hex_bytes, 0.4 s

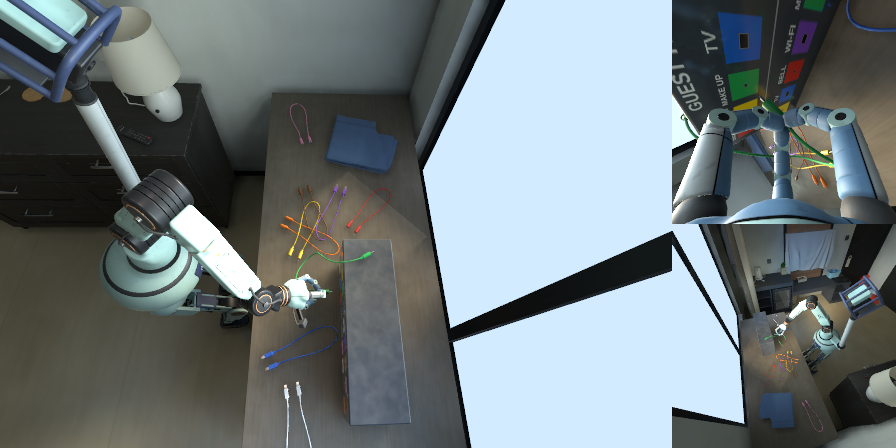R -3 1049 276, 67 69 27, -74 62 27, 1, tips 0 -8 129, 8 2 133, -9 2 133. Base. Camera 1208, 4 89 45, 100 -5 0

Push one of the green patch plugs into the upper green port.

7EA79F84279C7DF7EFFFF800800800800800800800800800800800800
